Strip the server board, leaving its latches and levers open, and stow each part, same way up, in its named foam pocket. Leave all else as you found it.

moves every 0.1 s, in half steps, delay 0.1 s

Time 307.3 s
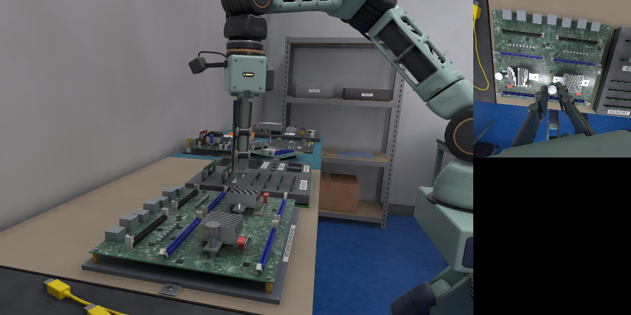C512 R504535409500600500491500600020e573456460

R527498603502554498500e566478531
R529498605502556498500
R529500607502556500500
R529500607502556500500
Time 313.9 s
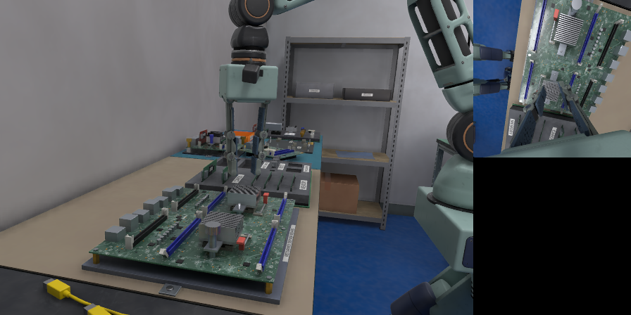C512 R505538411500600501402500479033e585441435

R471500393498586502500
R471502393500586502500
R473506393500584502500e456530448
R473512401500578502500
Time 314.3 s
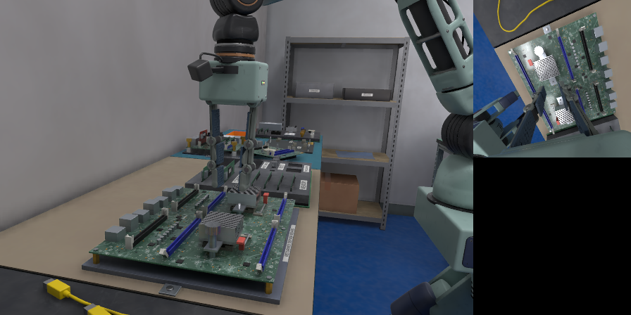C512 R499538388500600501409500542033e575446424

R480520425498560500500
R488530451498540500500e488516449
R491532470498526502500e505506440
R495530482500514502500e506504458
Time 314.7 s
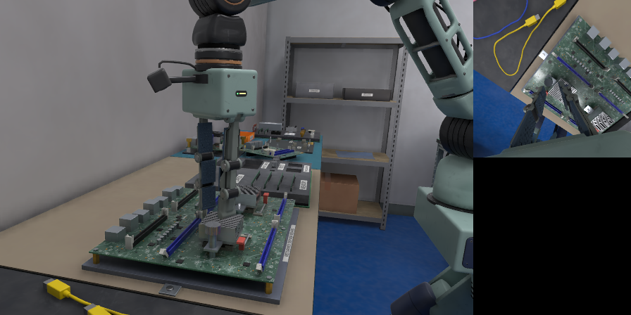C512 R495542371501600501437500578033e568452413

R498524496e501502484
Re500500498
R500502502
hold
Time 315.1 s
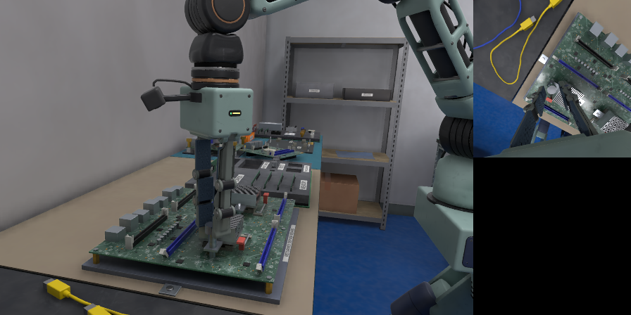C512 R494547369500600501442500582033e568453407

hold
R500502500500506500480e509498486
R500500500500508500500e515498473
R500498498500488502500e509498484
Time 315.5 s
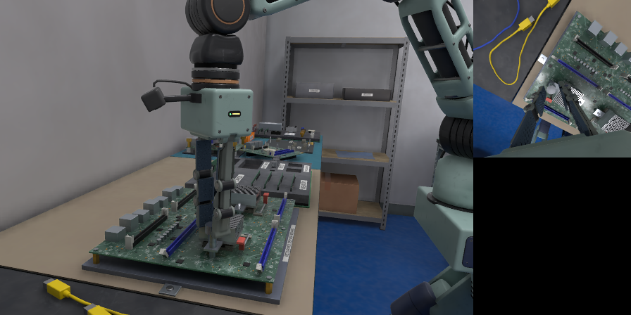C512 R494547369500600501444500583029e569452406

R500498500500460502500
R500498500500426500500
R500498500500398500500
R500498500500386500491
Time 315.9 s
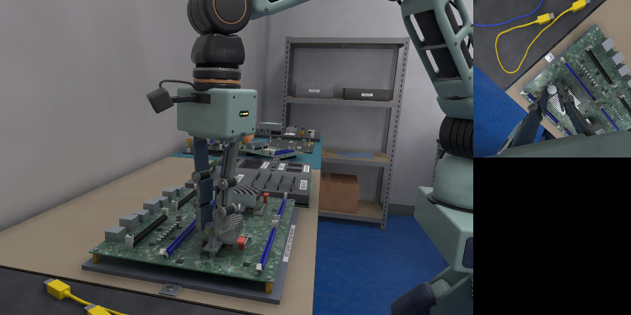C512 R494547369499600500411499545020e569452406

R500498500500386498500
R500498500500386498500
R500498500500386498500
R500498500500386498500
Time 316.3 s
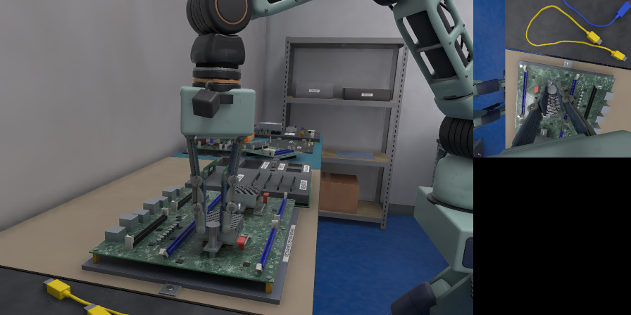C512 R494547369499600500404500472020e568453409

R500498500500384498500
R500498500500384498500e483510529
R500498500500386498500
R502498500500384498500
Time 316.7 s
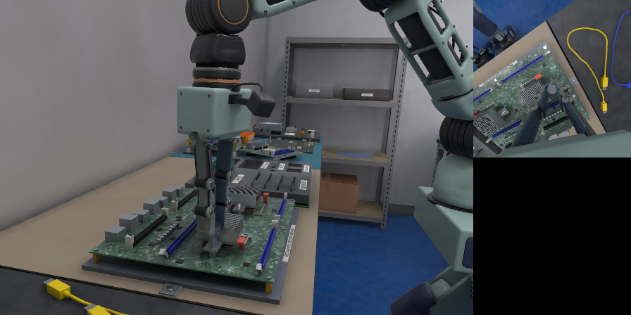C512 R494547369499600500460500408020e565454414

R502498500500384498500
R502498500500386498500
R502498500500386500500
R502498500500386500500e483514525
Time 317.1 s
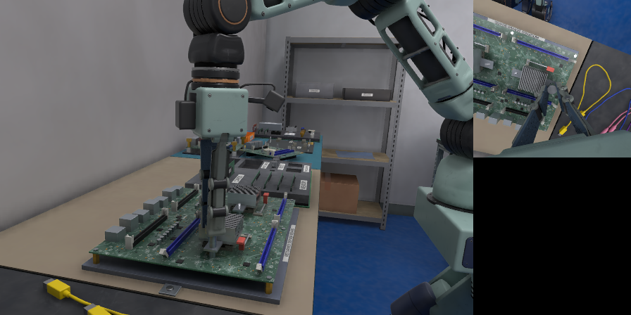C512 R494547369500600500554500416020e561456421

R502498500500386500500
R502498500500386500500
R502498500500384500500
R502498500500386500500
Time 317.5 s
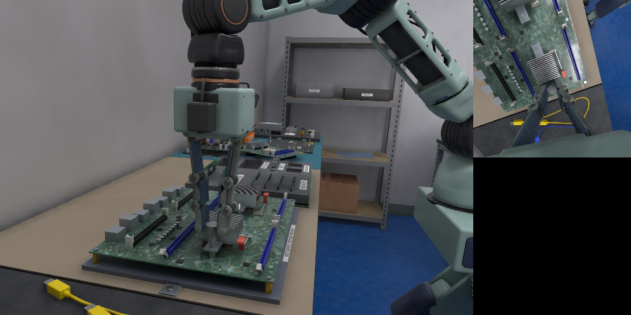C512 R494547369500600500599500486020e558460426

R502498500500386500500e481520525
R502498500500386500500
R502498500500384500500
R500498500500384500500
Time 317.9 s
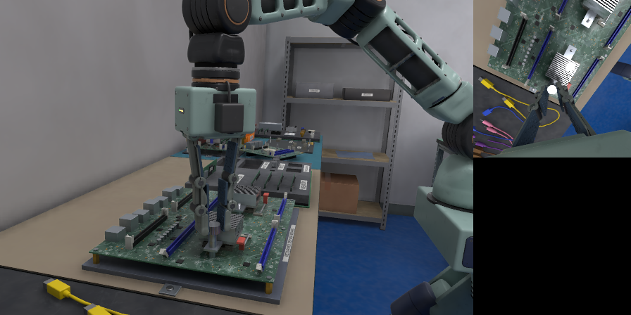C512 R494547369500600501581499558020e555463429

R500498500498384500500
R500498500498386500500e483526523
R500498500498386500500
R500498500498384500500
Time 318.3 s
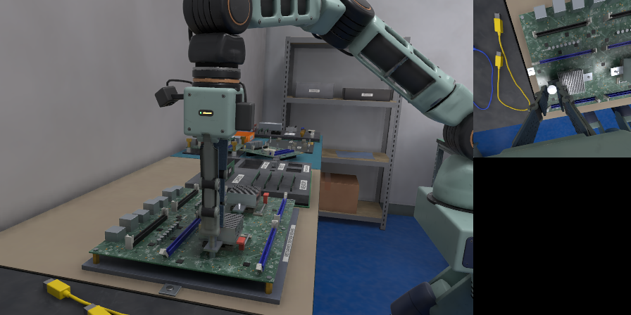C512 R494547369500600501497499600020e551469435

R500498498498394500500e485526517
R500498498498434500500
hold
hold
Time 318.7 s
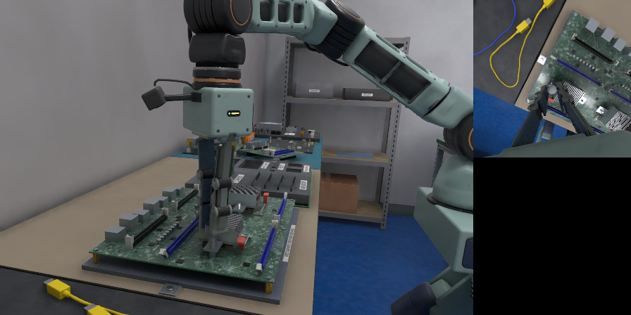C512 R494547369499600501448499585020e549473437

hold
R500498498498500500511
hold
hold
hold
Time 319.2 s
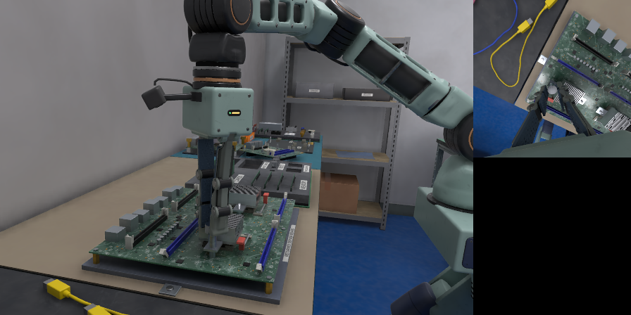C512 R494547369499600500448499585031e549472437

R500502502500526498500
R502500502500572498500
R500500500502604500500e513478485
R500500500502616500500
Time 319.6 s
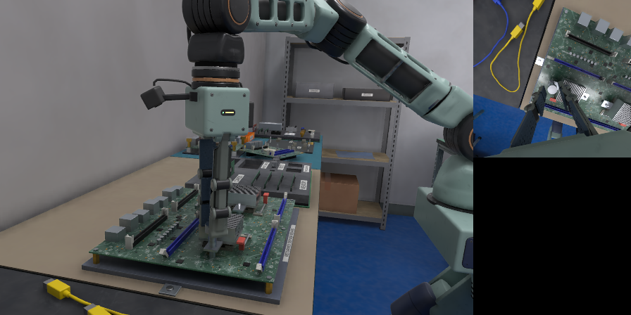C512 R494547369500600500470500596032e550471436

R500500500500618500500
R500498500500618500500
R500498500500616500500e515478481
R498500500500616500500
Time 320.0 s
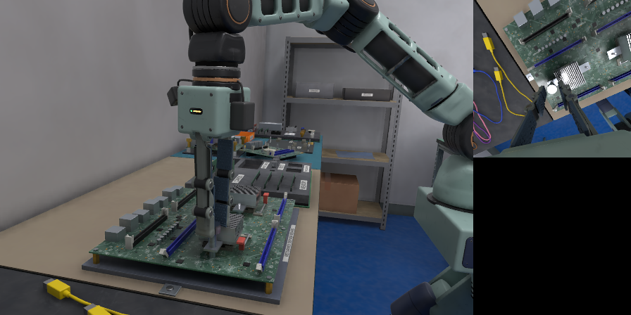C512 R494547369500600501564500577032e554464431

R502502500500616500500
R500500500500618500500
R500500500502618500500e513486479
R500500500500616500500
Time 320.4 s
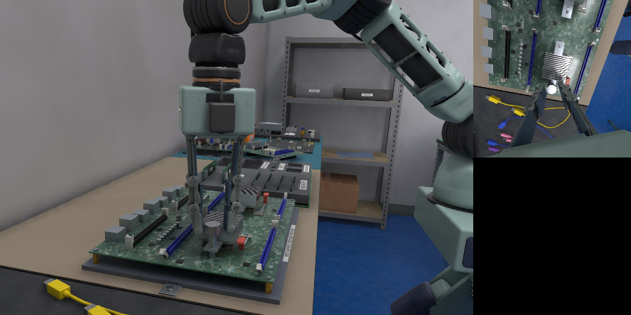C512 R494547369500600500599500511032e557461427

R500500502500614500500
R500498500500614500500
R498500500500614500500
R500500500500616500500
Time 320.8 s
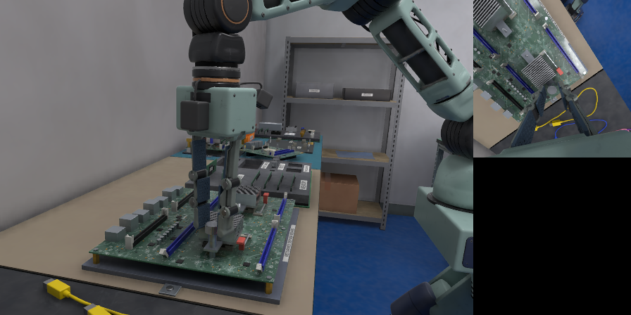C512 R494547369500600500564500423032e561457421

R500500500500616500500
R500500500500616500500
R500500500500616500500e509494482
R500498500500616500500
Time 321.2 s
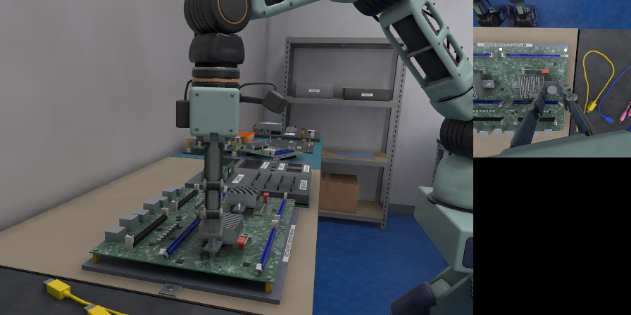C512 R494547369500600500493500400032e564455416

R500500500500616500500
R500500500500616500500
R500500500500616500500
R500500502500616500500
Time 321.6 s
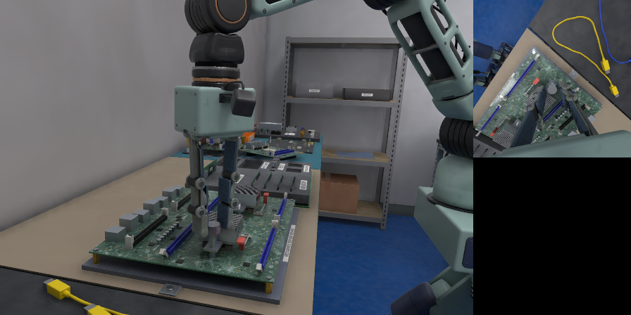C512 R494547369500600500413500452032e567453411

R500500500500616500500
R500500500502616500500
R500500500502616500500e509498482
R500500500500616502500
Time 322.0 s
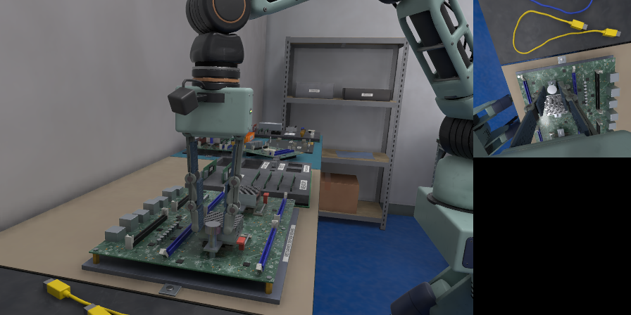C512 R494547369500600500403500526032e569453406

R500500502500596502482
R500500500500564500500
R500500500500506500500e503500488
R498500500500438500500
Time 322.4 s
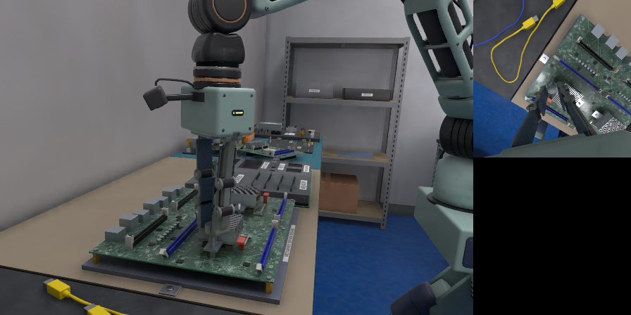C512 R494547369500600500443500582022e571452403

R498500500500394500500
R498500500500382500500
R500500500500380500500
R500500500500380500500
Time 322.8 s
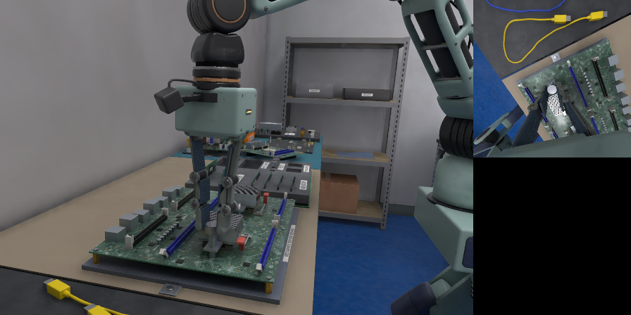C512 R494547369500600500402500521020e569452406

R500500500500380500500
R500500500500380500500
R500500500500382498500
R500500500500382498500
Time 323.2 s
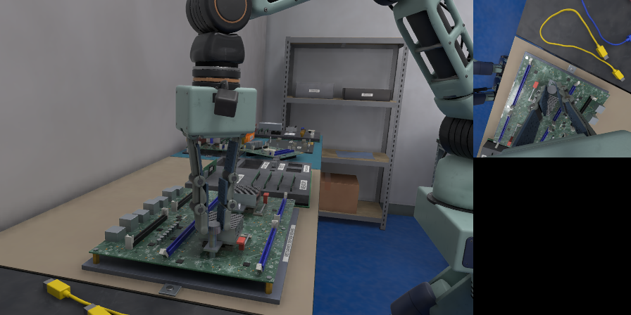C512 R494547369500600500417500445020e567453410

R502500500500382498500
R502500500500380498500
R502500500500382498500e483510527
R502500500500382498500
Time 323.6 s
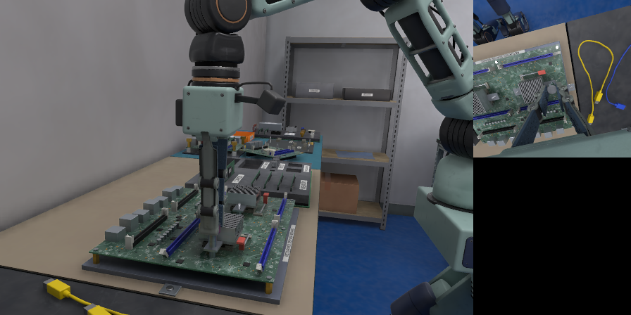C512 R494547369500600500502500400020e564454416

R502500500500380498500
R502498500500382500500
R502498500500382500500
R502498500500382500500e483516527
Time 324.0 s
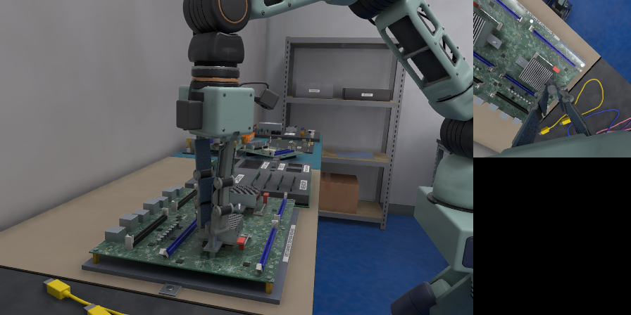C512 R494547369500600500572500431020e562456420

R502496500500382500500
R502496502500380500500
R502496502500380500500
R500494500500384500500
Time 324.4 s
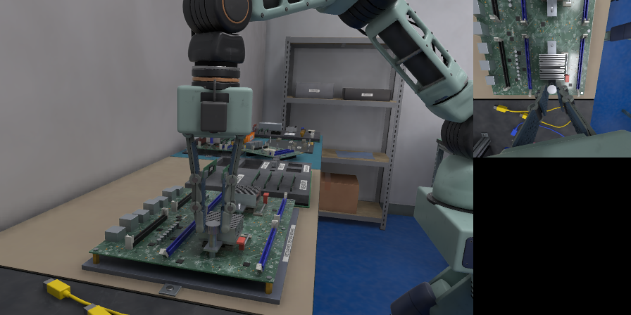C512 R494547369500600501599500514020e558459425

R500494500500384500500
R500494500500380500500e481524527
R500492500500382500500
R500492500498382500500
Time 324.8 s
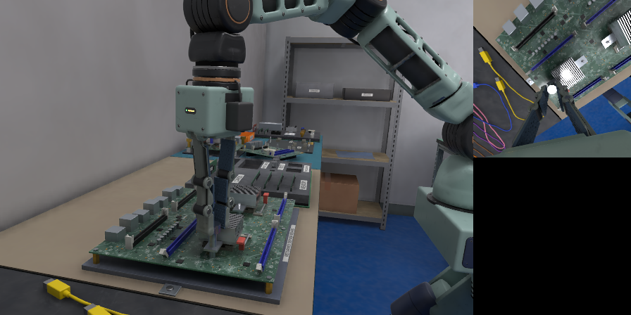C512 R494547369500600501542499591020e554465432

R500492500500380500500e481528523
R500492500500382500500e477534523
R500490498498410500500e483526517
R500490498498456500500
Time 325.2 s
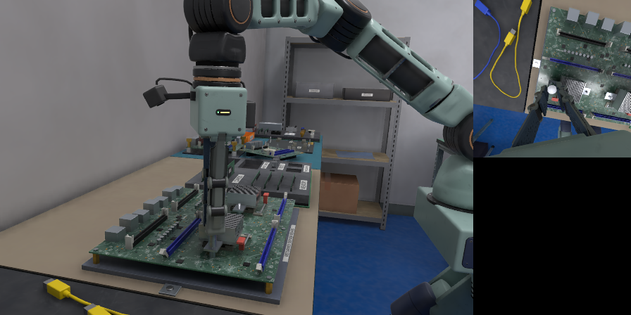C512 R494547369500600501457499590020e550471436

hold
hold
R500494498498500500510
R500498498498508500500
